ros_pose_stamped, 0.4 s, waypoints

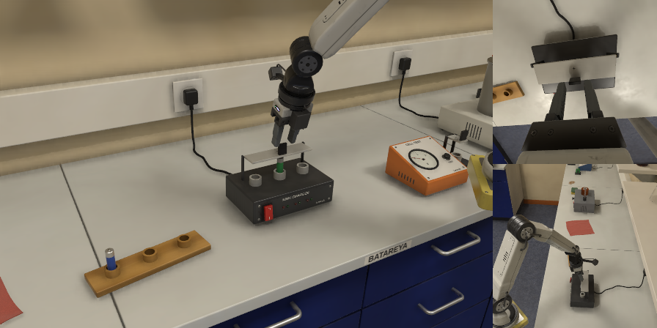R 543 -48 1017, 21 -21 -95, -71 -71 0, 28. Camera 375 803 1387, 25 -86 -45, -96 -28 1
pose: {position: {x: 0.5433, y: -0.0484, z: 1.0168}, orientation: {x: 0.913, y: -0.378, z: 0.140, w: 0.059}}
gripper: {position: 0.0281}

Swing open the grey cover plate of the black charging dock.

pose: {position: {x: 0.5456, y: -0.0515, z: 1.0044}, orientation: {x: 0.913, y: -0.378, z: 0.140, w: 0.059}}
gripper: {position: 0.0280}
